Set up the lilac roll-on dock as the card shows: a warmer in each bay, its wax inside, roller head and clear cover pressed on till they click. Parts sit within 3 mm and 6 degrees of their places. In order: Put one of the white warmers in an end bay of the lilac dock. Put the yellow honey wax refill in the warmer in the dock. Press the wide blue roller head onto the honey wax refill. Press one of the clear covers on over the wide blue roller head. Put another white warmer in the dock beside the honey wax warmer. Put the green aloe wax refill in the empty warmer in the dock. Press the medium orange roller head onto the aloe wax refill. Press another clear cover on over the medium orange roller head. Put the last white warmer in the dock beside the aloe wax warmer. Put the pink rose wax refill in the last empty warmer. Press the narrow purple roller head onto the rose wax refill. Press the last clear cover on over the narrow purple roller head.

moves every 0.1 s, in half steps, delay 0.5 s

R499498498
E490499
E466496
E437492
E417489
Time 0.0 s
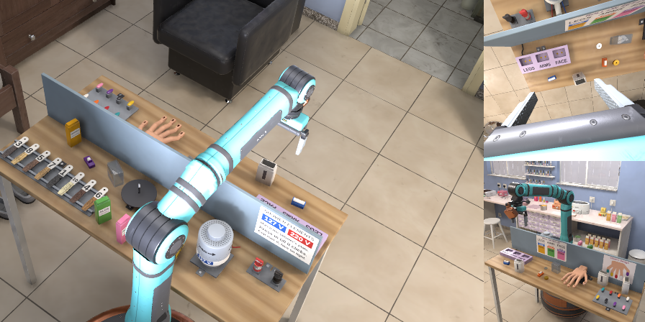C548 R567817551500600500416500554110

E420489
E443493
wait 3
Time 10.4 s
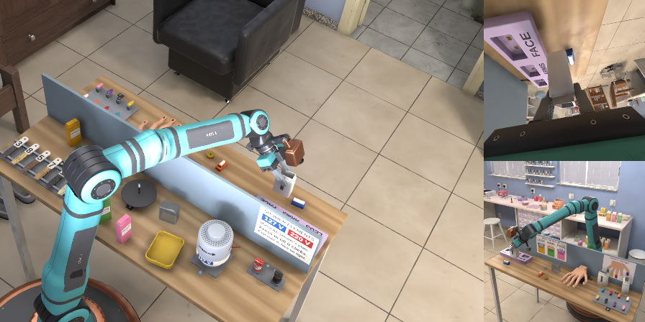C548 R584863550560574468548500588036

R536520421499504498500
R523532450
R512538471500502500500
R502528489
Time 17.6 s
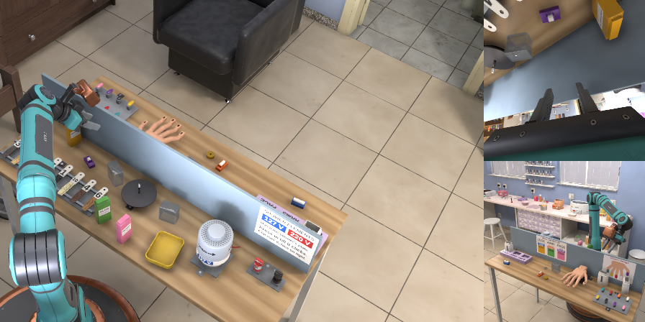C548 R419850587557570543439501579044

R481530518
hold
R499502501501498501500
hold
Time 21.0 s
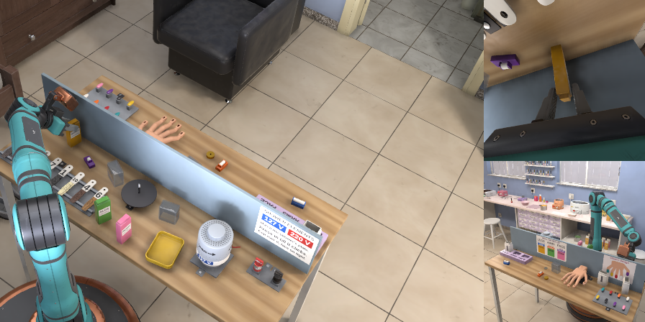C548 R400873604548570553426500567022

R500484497
R500470497
R500458497
R500454497
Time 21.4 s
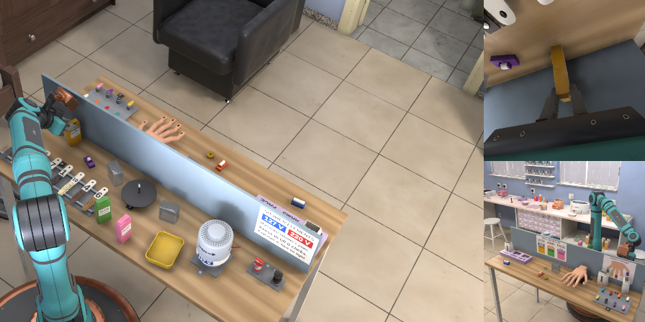C548 R400873604548570553426500567022

R500458497
R500470497
hold
hold
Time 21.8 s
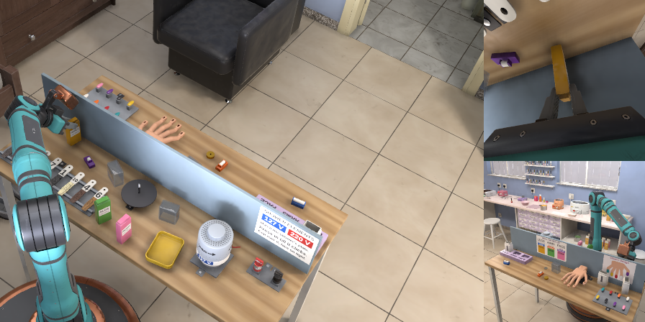C548 R400871604548570553426500567022

hold
R512478486500504500500
R528458472499508501500
R555436448499514501500
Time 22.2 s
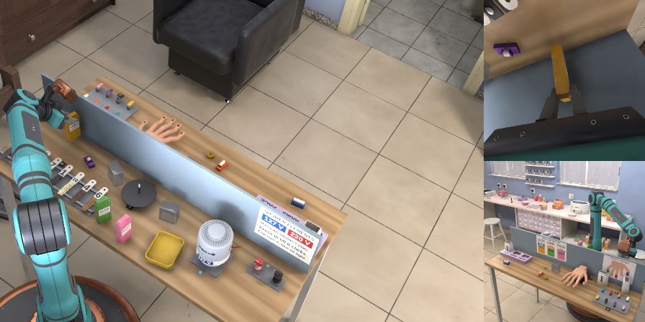C548 R400865604548570553426500567022

R578426428497518503500
R596422413496524504500
R608420404496528504500
R615422402496530504500
R620424402496530505500
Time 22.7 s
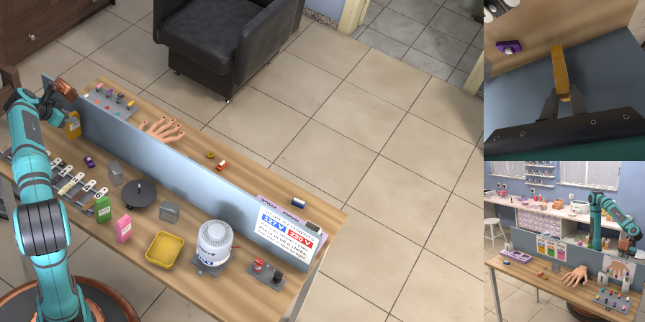C548 R401862602549570552427500568022

R624426406496530505500
R627428411498530503500
R630430413498532503500
R633432416497532501500
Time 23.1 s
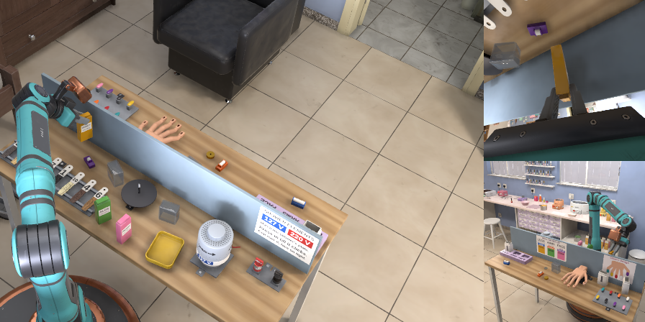C548 R416850590553572545435500576022

R635434418497532501500
R637438421497532501500
R642442426500532500500
R646446428500532500500
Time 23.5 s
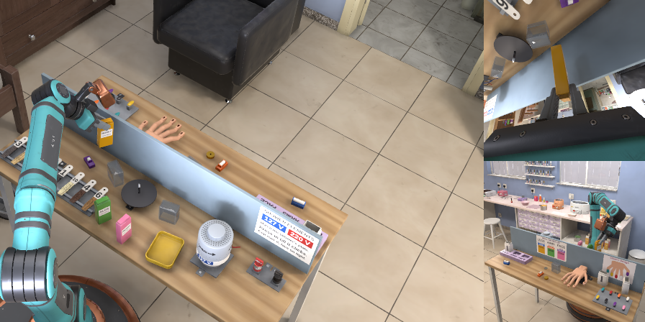C548 R436838574557575534449499586022

R649450434499532497500
R652456438499532498500
R656464443499532496500
R660470445499530496500
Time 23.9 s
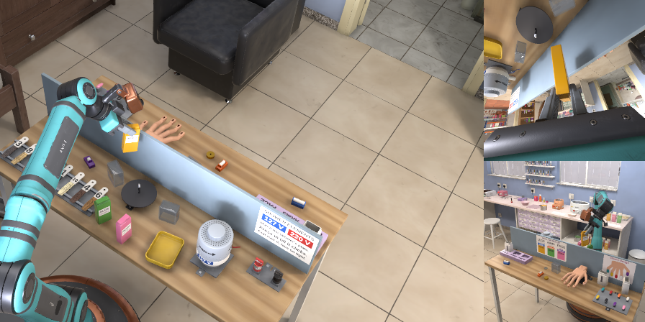C548 R459828561560577523465500594022

R662476451499530496500
R663482452499530494500
R664490456500530494500
R666496457500530492500
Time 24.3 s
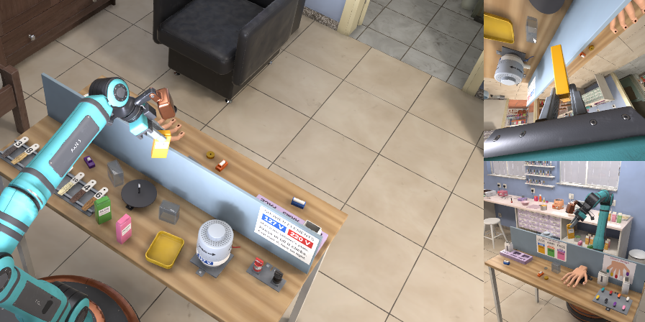C548 R483819549563577512482499598022

R665506458500530494500
R665512459497530492500
R662520458497530494500
R661528455497528492500
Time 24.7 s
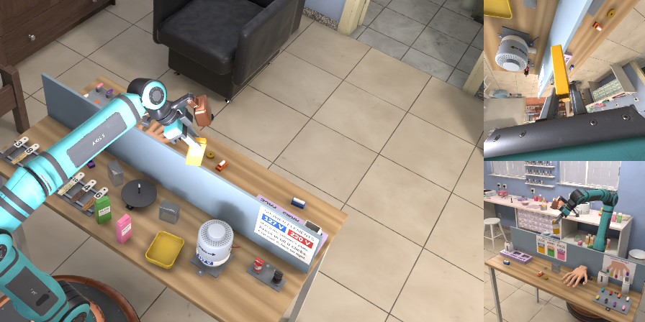C548 R510815541564577500500500600022

R658536452499528494500
R655544452499528494500
R652552451498528494500
R648558450498528494500
